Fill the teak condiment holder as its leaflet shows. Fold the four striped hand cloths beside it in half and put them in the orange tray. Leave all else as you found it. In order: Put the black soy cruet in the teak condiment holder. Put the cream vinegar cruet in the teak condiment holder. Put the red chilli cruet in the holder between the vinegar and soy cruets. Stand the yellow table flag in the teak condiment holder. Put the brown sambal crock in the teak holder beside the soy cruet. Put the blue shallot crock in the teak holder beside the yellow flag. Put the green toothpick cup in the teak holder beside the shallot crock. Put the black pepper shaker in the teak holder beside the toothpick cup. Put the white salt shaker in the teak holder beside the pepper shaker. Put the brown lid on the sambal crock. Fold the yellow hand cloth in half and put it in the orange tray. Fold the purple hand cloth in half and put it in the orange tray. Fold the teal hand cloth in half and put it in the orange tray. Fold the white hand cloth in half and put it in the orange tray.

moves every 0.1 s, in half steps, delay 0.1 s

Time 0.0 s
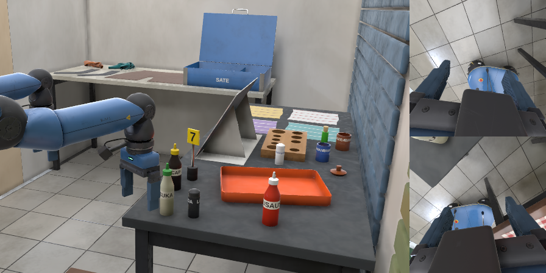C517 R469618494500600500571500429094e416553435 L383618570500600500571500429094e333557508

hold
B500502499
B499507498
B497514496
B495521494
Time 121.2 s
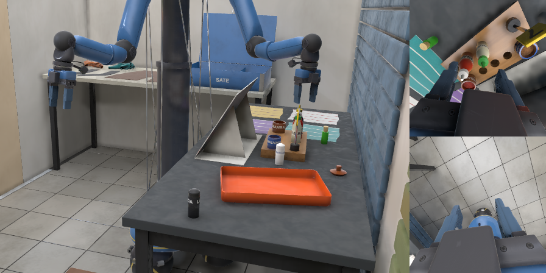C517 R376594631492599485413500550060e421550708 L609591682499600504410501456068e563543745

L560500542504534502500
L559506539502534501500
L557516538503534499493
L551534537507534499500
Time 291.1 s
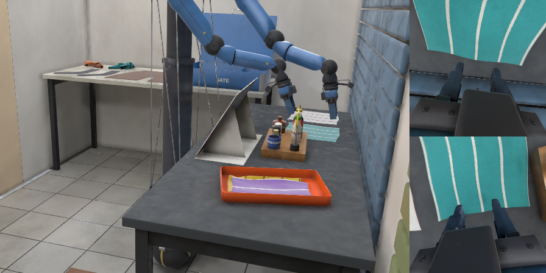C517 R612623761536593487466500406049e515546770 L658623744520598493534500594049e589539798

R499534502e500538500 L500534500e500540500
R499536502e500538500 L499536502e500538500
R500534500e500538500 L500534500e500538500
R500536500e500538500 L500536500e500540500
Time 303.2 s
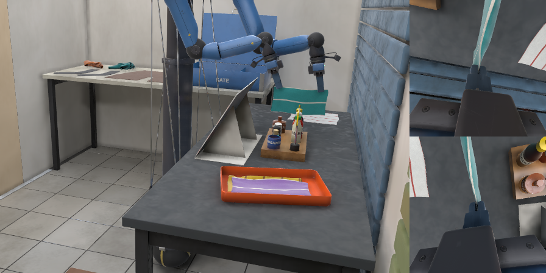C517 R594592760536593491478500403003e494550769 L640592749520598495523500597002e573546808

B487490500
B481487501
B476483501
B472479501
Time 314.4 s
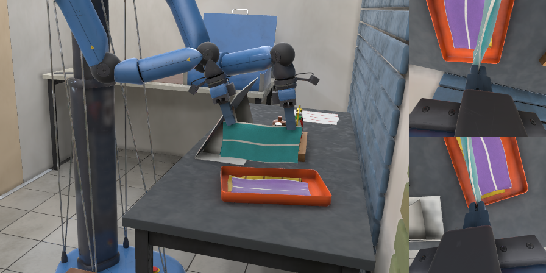C517 R529591589537593494485500401003e429550591 L576592582521598496516500599002e504546636

B508494508
B516488516
B523483522
B527480525
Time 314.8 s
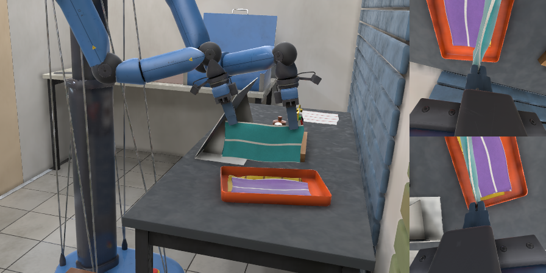C517 R531591588537593495488499401003e430550587 L579591583521598497513501599002e505546634

B528480526
B525482524
B520486519
B512492512
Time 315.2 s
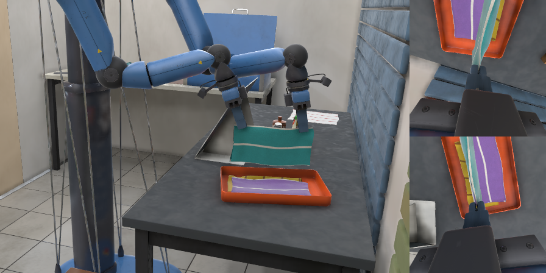C517 R538592580537593498495500400003e437550574 L586592578521598499506500600002e508546626

hold
hold
hold
hold
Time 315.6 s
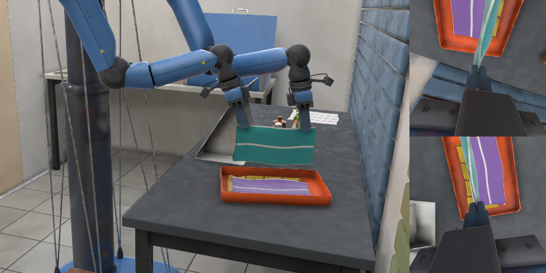C517 R539591581537593498497500400003e439550570 L587592580521598499504500600002e509546625

hold
hold
hold
hold
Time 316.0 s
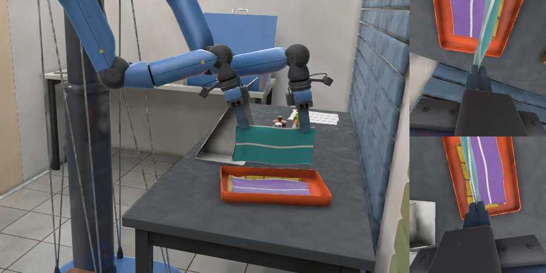C517 R539592581537593499497500400003e439550571 L587592579521598499504500600002e509546625

hold
hold
hold
hold
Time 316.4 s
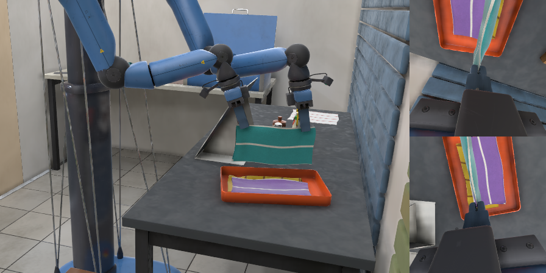C517 R539591581537593498497499400003e439550570 L587592580521598499504500600002e509546625

hold
hold
hold
hold
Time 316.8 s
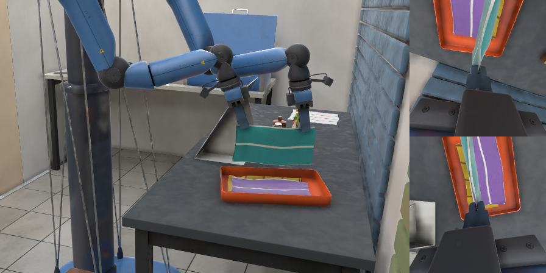C517 R539592581537593499497500400003e439550570 L587592579521598499504500600002e509546625

hold
hold
hold
hold
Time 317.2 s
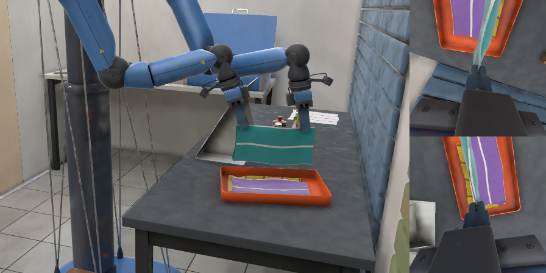C517 R539591581537593498497500400003e439550570 L587592580521598499504500600002e509546625

hold
hold
hold
hold
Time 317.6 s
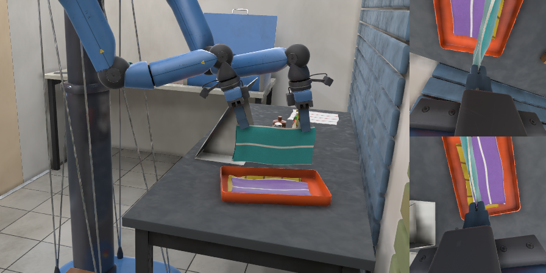C517 R539592581537593498497500400003e439550570 L587592579521598499504500600002e509546625

hold
R496504485 L496502485500498500500
R493510469 L493506469
R491514453500498500500 L492512455500498500500
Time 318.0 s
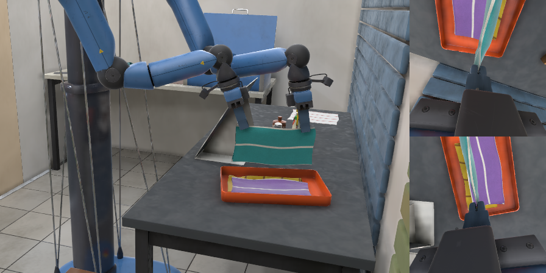C517 R538592579537593498497499400003e439551570 L586592577521598499503500600002e509545624

R488516440 L489516445
R487516436 L487516439500498500500
R487518439500498500500 L488516440
R489520445 L488518446
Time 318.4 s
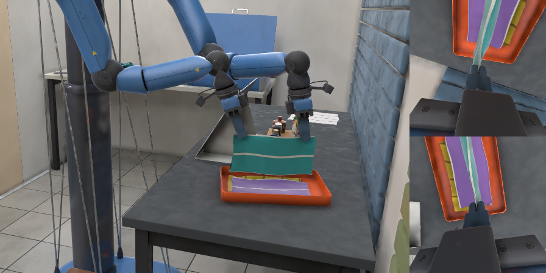C517 R536596566537593499498500400003e435552566 L584596565521598500502500600002e510542618

R491520451 L490520452
R493524462 L493524465498498501500
R494530474 L497528477
R496534485 L497532487
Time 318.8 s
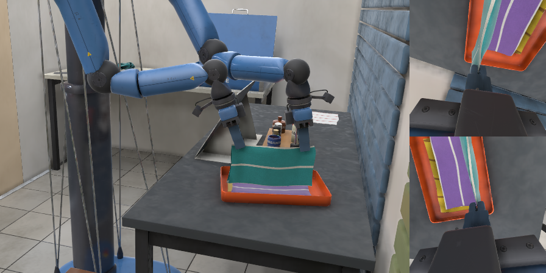C517 R534601556537593499499500400003e433553563 L582601556520598500501500600002e512538612

R499534496 L498534494
R498534501 L500534500
R498530504 L501530504
R500524510 L500524510
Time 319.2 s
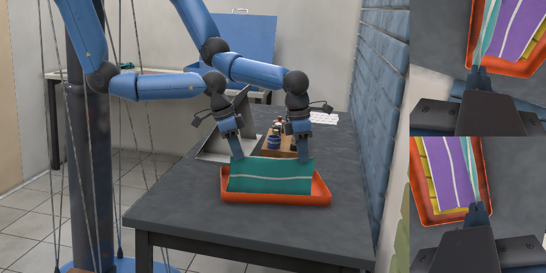C517 R534609555537593499498500400003e433553563 L582609554520598500501500600002e513537610

R500518516 L500518516
R501514520 L499514518
R499514521 L499514521
R499514521 L499514524
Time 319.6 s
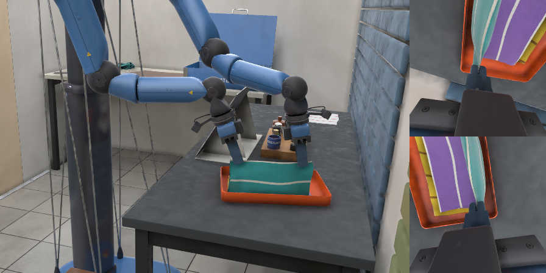C517 R534613559537593499498500400003e433553564 L582613558520598499501500600002e513538611

R500514523 L500514523
R500514523502498499500 L500514523
R500514523 L500514523
R499514524 L500514523
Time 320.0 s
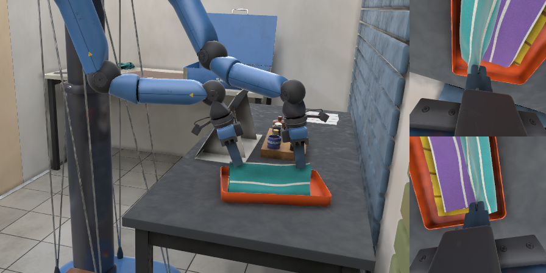C517 R534617563537593500499500400003e433553565 L582617563520598499501500600002e512540614

R500514523 L500514523
R500514523 L499516524
R499514524 L500514523
R499516521 L499516521
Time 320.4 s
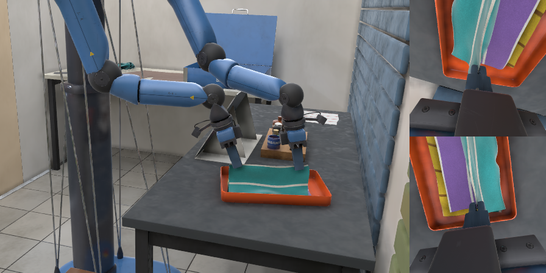C517 R534620569538593500499500400003e433553566 L582620568520598499501500600002e510542618

R501516520 L499516521
R499516521 L501518520
R498518520 L501518520
R499520518 L499520518
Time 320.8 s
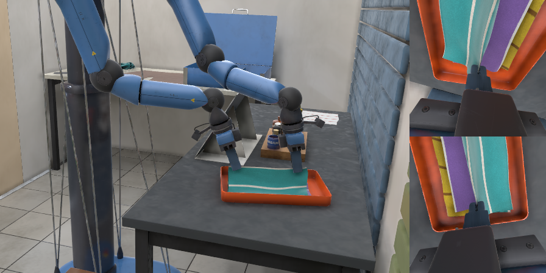C517 R534624573538593500499500400003e434552567 L582624573520598499501500600002e510544620

R499520518 L499520518
R501520517 L499520518
R501520517 L499520518
R499520518 L500520516
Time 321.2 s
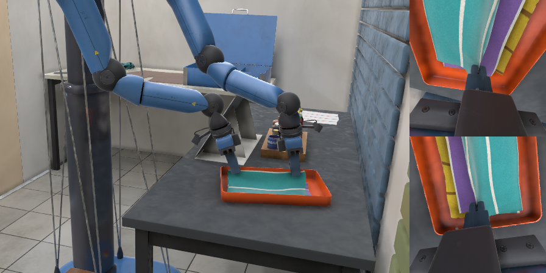C517 R534629577538593500499500400003e436552569 L582629577520598499501500600002e509544622

R499520518 L500520516
R500520516 L501520517
R500520516 L501520517
R500514513 L500516513
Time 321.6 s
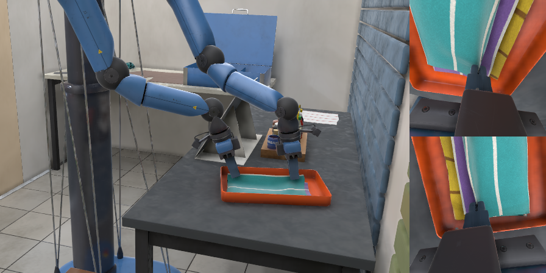C517 R534633581537593500499500400003e438551570 L582633581520598499501500600002e510545623

R501508507 L499508508
R500504503
hold
hold
R500502500500500500512 L500500497500500497512
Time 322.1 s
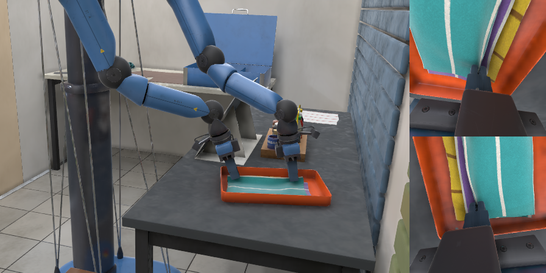C517 R534635583537593500499500400003e439550571 L582635582520598499501500600002e510545624

R501502502500502500522 L503502498500500497522
R501500504 L501502502
R501500507 L501500507
R500500510 L499500511
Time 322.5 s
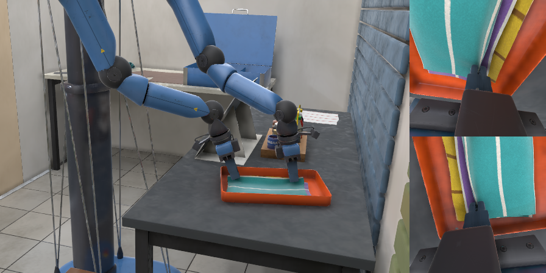C517 R534635583538593500498500400003e440550571 L582635582521598500501500600002e510545624

R499500511 L500498513
R500500513 L500500513
R500500513 L500502513
R500502513 L498502514
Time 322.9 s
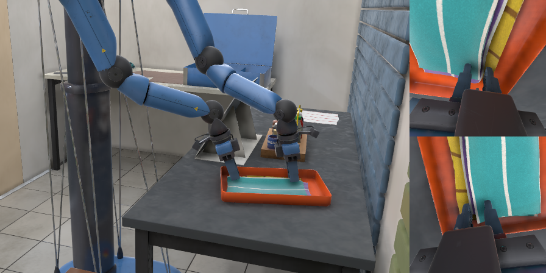C517 R534636585537593499498500400025e440550572 L582635584521598500501500600024e509546625

R500502513 L500502513
R500500513 L500500513
R499500511 L500498510
R499498508 L499496508
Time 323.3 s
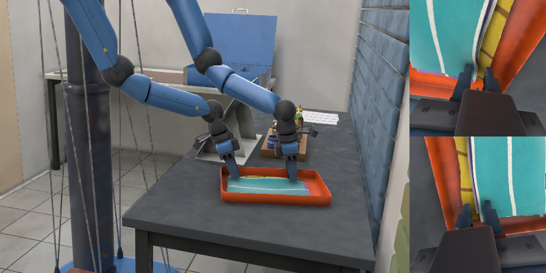C517 R535636588538593500498500400024e441549573 L582636587521598500501500600024e508547627

R499492506 L499494506
R500484503 L500484503
R499478498 L500478500
R499484498 L499484498
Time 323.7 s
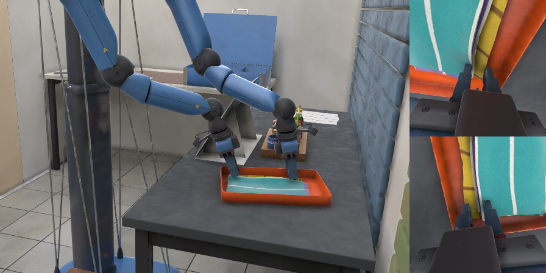C517 R535634589538593500498500400025e440550573 L582634589521598500501500600024e506548628

hold
hold
hold
hold
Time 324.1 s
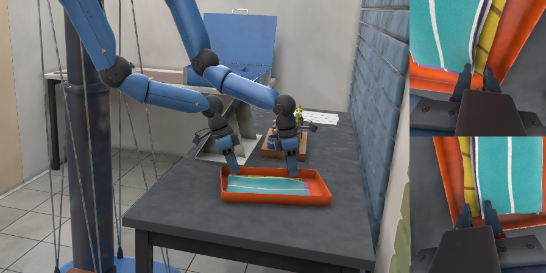C517 R534632589537593500498500400025e439550573 L582632589521598500501500600024e505548629

hold
L500500500
L502500499
hold
hold
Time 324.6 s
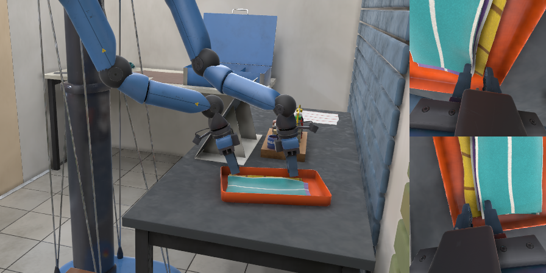C517 R534632589537593500498500400025e439550573 L582632588521598500501500600024e506548629

hold
R499478496498498501500 L499482498
R500456490 L499462496501498502500
R502438483500496503500 L499446493
R504428473498494504503 L498434488500496500503
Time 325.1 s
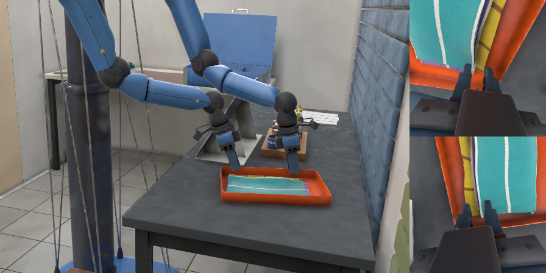C517 R535627588537593499499500400025e438551572 L582628588521598500501500600024e505548629

R509426460495490507500 L499432480497490502500
R512434447492484509506 L504434473494486505506
R517438441490482510500 L507434467493484503500
R517440438489484509503 L507436464493482503507
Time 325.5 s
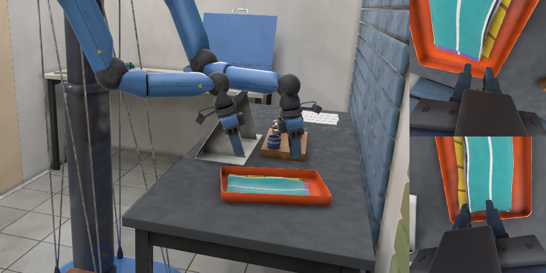C517 R536612580533594499508496400031e438551570 L582613584519598499494502600026e505548628

R516438436489484509500 L506438462492482506500
R516438436489484509503 L506436462492482506503
R514438438492484509500 L506436462493482503500
R514438438492484509503 L506436462493484503503
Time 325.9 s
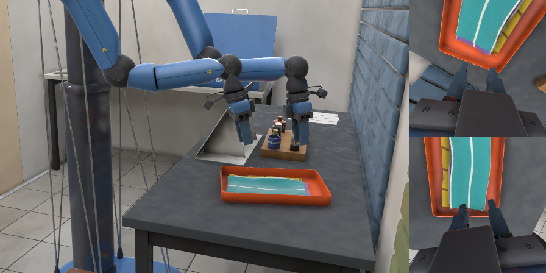C517 R540598566527596495521490403036e445548566 L584599576516599496480508598036e509545624

R516438436489484509500 L507436464491484505500
R516438436489484509503 L507438464491482505503
R515438439490484510500 L506438462491482505500
R515438439490484510503 L506436462493482503504
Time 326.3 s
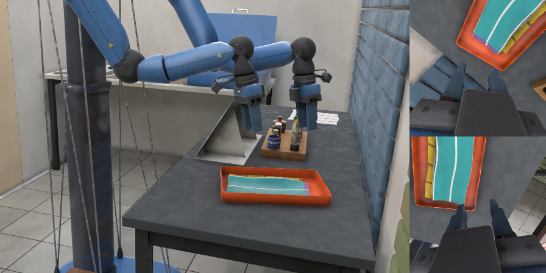C517 R543584551521597492534485407042e453543562 L585585567514599491467513593042e513541619

R516438436489484509500 L506436462493482503500
R516438436491484507504 L506436462491482505503
R514438438491484507500 L506436462491484505500
R514440440489486509500 L505440465494484505500
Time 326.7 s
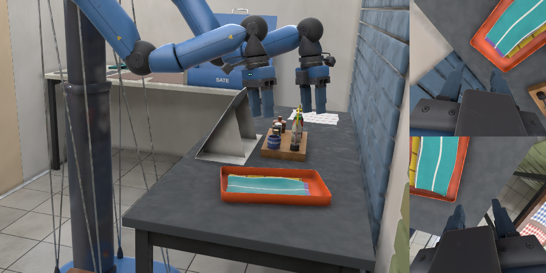C517 R547570537516598487547481414049e462536557 L587571559513598487453518587049e518536614

R512454454492490506500 L504454473495488504500
R507472474495492504500 L503470485496492501500
R503486488 L501486494
hold
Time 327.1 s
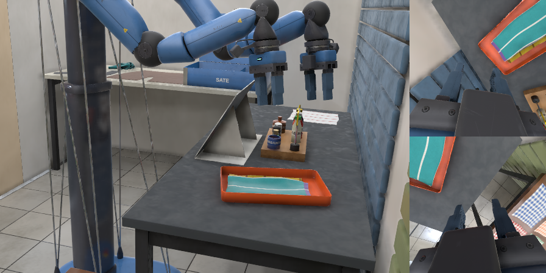C517 R549560527512598483555479419049e469530552 L588561553512598484445520581049e522531609

hold
hold
hold
B500502501
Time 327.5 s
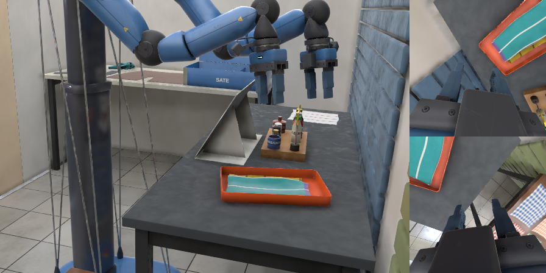C517 R549560527512598482555479420049e469530552 L588560553512598484445520581049e522530609

B499505502
L500500503498500501500 B498509504
L501500504 B497513507
B496517509
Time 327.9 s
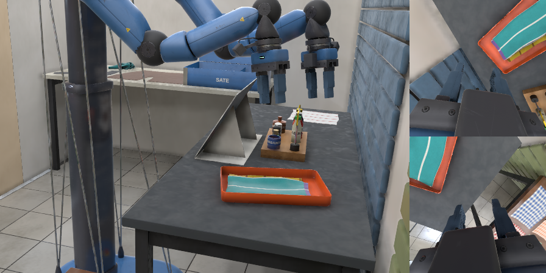C517 R551560530512598483556479420049e470530554 L589560556512598483444520580049e523531612

L501498504500500500500 B496520510
B495523512
B494526514
B493530515
